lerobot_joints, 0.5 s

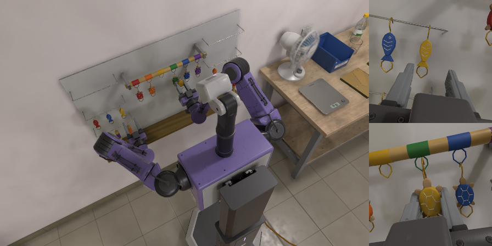R joints 134 -4 31 119 -21 117 -64, 575 -66 409, 97 -2 26, -2 -100 0, 32. L joints 111 31 15 114 -70 121 -66, 579 258 278, 96 -2 26, -2 -100 0, 52. Torso joints 787. Base. Camera -372 308 1445, 55 -21 -81, -47 -88 -9
{"right_j1.pos": 133.7, "right_j2.pos": -4.0, "right_j3.pos": 30.8, "right_j4.pos": 118.7, "right_j5.pos": -21.1, "right_j6.pos": 117.2, "right_j7.pos": -63.8, "right_grip.pos": 34, "left_j1.pos": 110.8, "left_j2.pos": 30.5, "left_j3.pos": 15.0, "left_j4.pos": 113.8, "left_j5.pos": -70.2, "left_j6.pos": 120.7, "left_j7.pos": -65.7, "left_grip.pos": 56, "t1.pos": 787.0, "forward.pos": 0.0, "left.pos": 0.0, "turn_left.pos": 0.0}

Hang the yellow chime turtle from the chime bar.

{"right_j1.pos": 133.0, "right_j2.pos": -5.0, "right_j3.pos": 31.6, "right_j4.pos": 117.5, "right_j5.pos": -20.4, "right_j6.pos": 117.2, "right_j7.pos": -64.4, "right_grip.pos": 29, "left_j1.pos": 110.4, "left_j2.pos": 32.4, "left_j3.pos": 14.3, "left_j4.pos": 113.0, "left_j5.pos": -71.4, "left_j6.pos": 119.6, "left_j7.pos": -64.5, "left_grip.pos": 56, "t1.pos": 787.7, "forward.pos": 0.0, "left.pos": 0.0, "turn_left.pos": 0.0}
